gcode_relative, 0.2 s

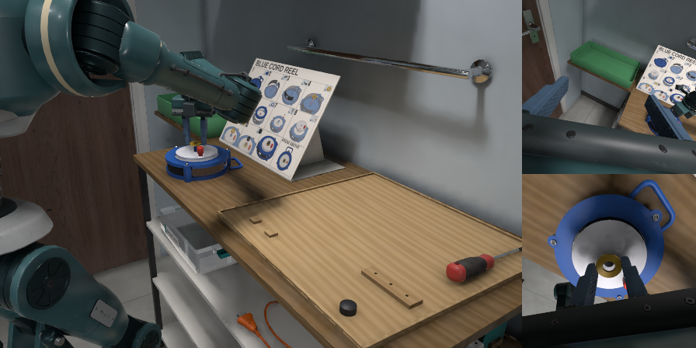R 508 -151 87, 1 0 -100, 16 -99 0, 34. L 450 265 417, 87 -31 -38, -34 -94 -1, 110. Base. Camera -541 -697 459, 88 30 -38, 32 -95 0

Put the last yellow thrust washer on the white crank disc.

T1 G91 G1 X0.0 Y0.0 Z0.0 A0.0 B0.0 C0.0 S0.0
